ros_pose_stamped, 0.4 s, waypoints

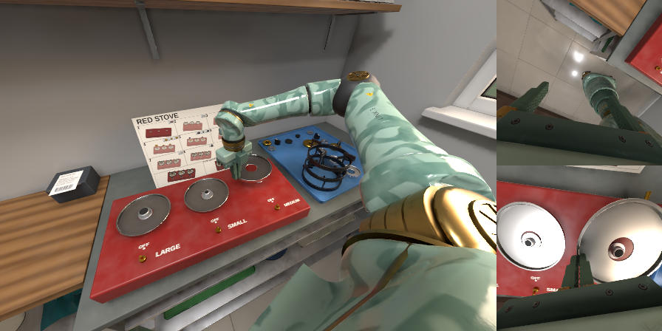R 478 -299 134, 0 -1 -100, 5 -100 1, 4. L 357 354 294, 0 0 -100, 0 -100 0, 110. Base. Head -41 40. Camera 127 -55 533, 58 -50 -64, -65 -76 0
right_pose: {position: {x: 0.4783, y: -0.2993, z: 0.1343}, orientation: {x: 1.000, y: 0.024, z: 0.001, w: 0.003}}
right_gripper: {position: 0.0042}
left_pose: {position: {x: 0.3573, y: 0.3544, z: 0.2944}, orientation: {x: 1.000, y: 0.001, z: 0.000, w: 0.000}}
left_gripper: {position: 0.1100}
base: {forward: 0.0000, left: 0.0000, turn_left: 0.000}
head: {pan: -0.709, tilt: 0.697}

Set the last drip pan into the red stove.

right_pose: {position: {x: 0.4746, y: -0.2925, z: 0.1346}, orientation: {x: 1.000, y: 0.024, z: 0.000, w: 0.002}}
right_gripper: {position: 0.0000}
left_pose: {position: {x: 0.3573, y: 0.3537, z: 0.2946}, orientation: {x: 1.000, y: 0.000, z: 0.000, w: 0.000}}
